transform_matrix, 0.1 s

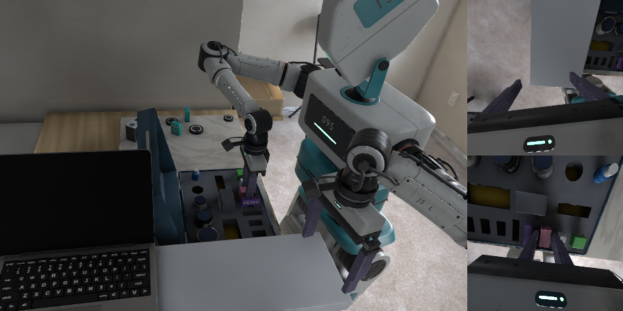R 295 -101 930, 0 0 -100, -22 -98 0, 35. L 350 320 1147, 0 0 -100, 0 -100 0, 128. Base. Camera 770 664 1749, -38 -70 -61, -91 40 10
right matrix: 0.976 -0.216 -0.004 0.295 -0.216 -0.976 -0.003 -0.101 -0.003 0.004 -1.000 0.930; gripper: 0.035
left matrix: 1.000 0.000 0.000 0.350 0.000 -1.000 0.000 0.320 0.000 0.000 -1.000 1.147; gripper: 0.128
base: 0.000 0.000 0.000

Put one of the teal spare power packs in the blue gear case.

right matrix: 0.976 -0.216 -0.006 0.295 -0.216 -0.976 -0.002 -0.101 -0.005 0.003 -1.000 0.940
